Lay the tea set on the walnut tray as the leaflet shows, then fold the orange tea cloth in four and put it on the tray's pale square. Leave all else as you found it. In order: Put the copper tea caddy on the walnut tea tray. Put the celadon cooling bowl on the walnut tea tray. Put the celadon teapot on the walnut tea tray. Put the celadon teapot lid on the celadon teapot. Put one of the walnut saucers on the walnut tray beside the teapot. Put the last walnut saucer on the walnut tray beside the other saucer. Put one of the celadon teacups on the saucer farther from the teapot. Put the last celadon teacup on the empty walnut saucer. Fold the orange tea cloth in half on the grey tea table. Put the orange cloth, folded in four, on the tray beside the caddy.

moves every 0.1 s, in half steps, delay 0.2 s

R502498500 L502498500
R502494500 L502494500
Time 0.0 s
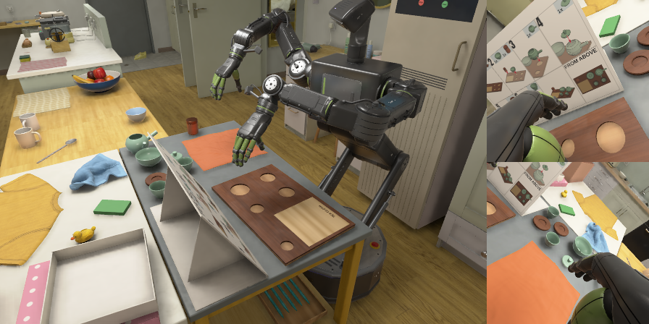C531 R479615573501600500427501431096t515488623i521606624m504606625r487607622l472604602e534559655 L498632479500600499573500568096t515512623i521394624m504394625r487393622l472396602e579593451

R502482498e500486500 L502484500e498484502
R502468498e500468500 L502468498e500470500
R502456498e500458500 L502454498e500458500
R502446498e500460502 L502448498e498452502
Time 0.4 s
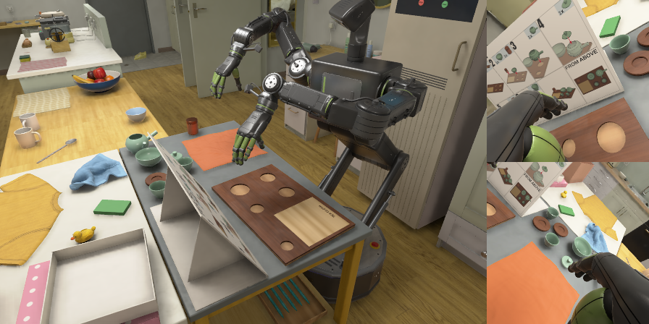C531 R479612573501600500427501431096t515488623i521606624m504606625r487607622l472604602e535558655 L498630479500600499573500568096t515512623i521394624m504394625r487393622l472396602e579592451

R502450500e500462502 L502452500e498456502
R502454500e500460502 L502454500e498458502
R502458500e500458500 L502458500e498458502
R502456498e500458500 L502454500e498456502
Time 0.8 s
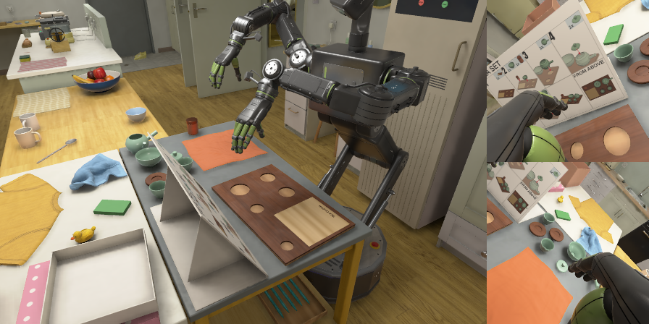C531 R479602573501600500427501431096t515488623i521606624m504606625r487607622l472604602e535549655 L498620479500600499573500568096t515512623i521394624m504394625r487393622l472396602e579582451

R502458498e500460500 L502458500e498460502
R502460500e500462500 L502460498e498462500
R502460500e500462502 L502462498e500462500
R504458500e500460502 L502458500e500460500
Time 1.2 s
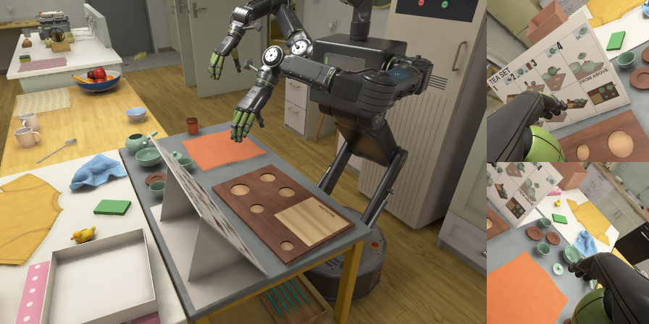C531 R478593573501600500427501431096t515488623i521606624m504606625r487607622l472604602e535540655 L498611479500600499573500568096t515512623i521394624m504394625r487393622l472396602e579573451

R504462498e500458500 L504462500e498462500
R502472498e498464500 L504474500e500470500
Re498482500
R504496500 L502496500
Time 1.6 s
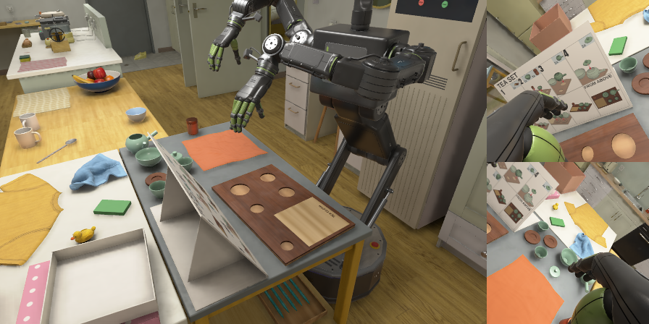C531 R478585573501600500427501431096t515488623i521606624m504606625r487607622l472604602e535531655 L498603479500600499573500568096t515512623i521394624m504394625r487393622l472396602e579565451

hold
hold
hold
B501501500
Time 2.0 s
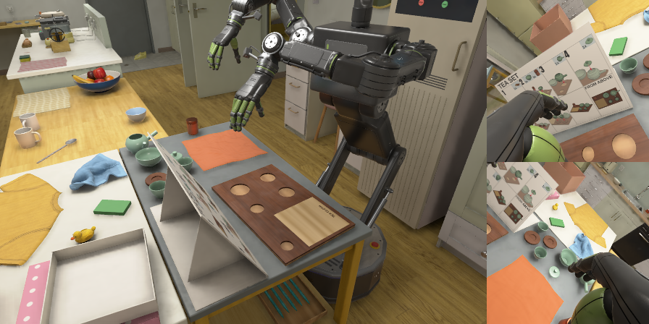C531 R479584573501600500427501431096t515488623i521606624m504606625r487607622l472604602e535529655 L498602479500600499573500568096t515512623i521394624m504394625r487393622l472396602e579563451

B505506497
B513517492
B523529486
B531538481
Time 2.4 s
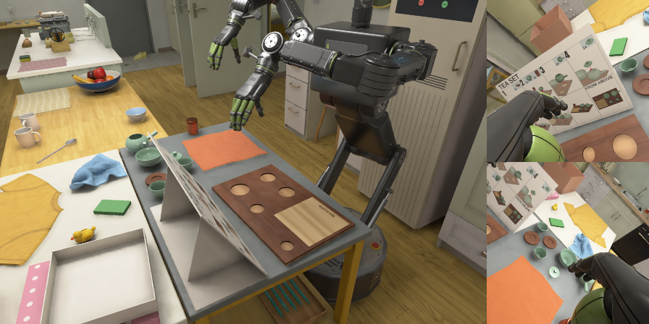C531 R479584573501600500427500432096t515488623i521606624m504606625r487607622l472604602e535529654 L497602478500600499573500568096t515512623i521394624m504394625r487393622l472396602e578563450

B535543479
B536544478
B534542479
B529536482
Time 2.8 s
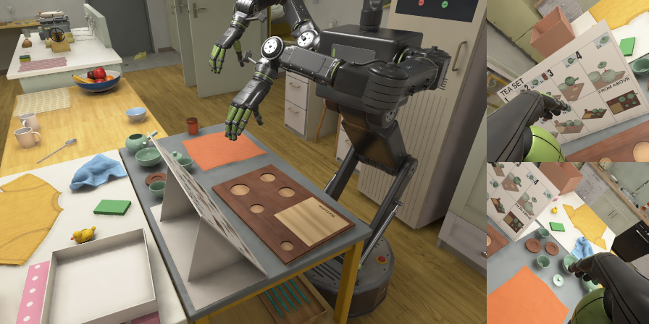C531 R482584556500600501423501436096t515488623i521606624m504606625r487607622l472604602e541528638 L495602461500600500577500564096t515512623i521394624m504394625r487393622l472396602e575563431

B522527487
B513516492
hold
hold
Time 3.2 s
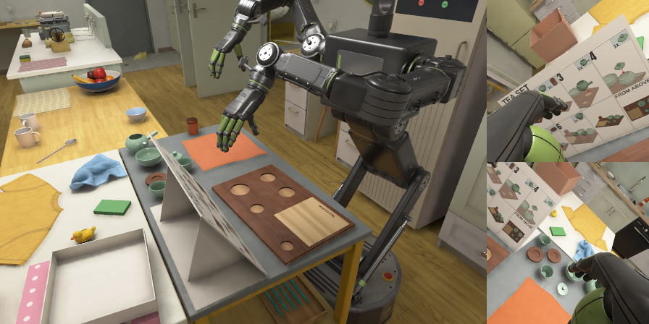C531 R483584543501600501420501440096t515488623i521606624m504606625r487607622l472604602e547529621 L491602448500600500580500560096t515512623i521394624m504394625r487393622l472396602e569563413

hold
hold
hold
hold
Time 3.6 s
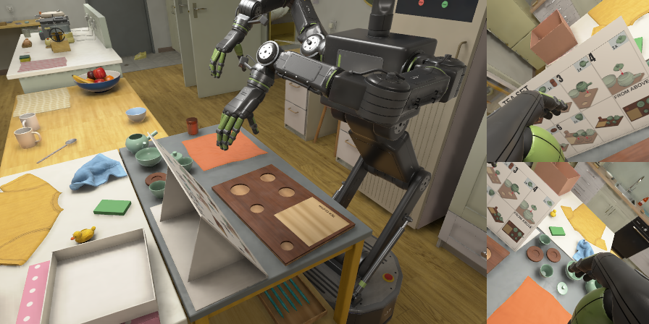C531 R483584545501600500420500440096t515488623i521606624m504606625r487607622l472604602e548529619 L491602450500600499580501560096t515512623i521394624m504394625r487393622l472396602e568563412

hold
hold
hold
Ri500501500
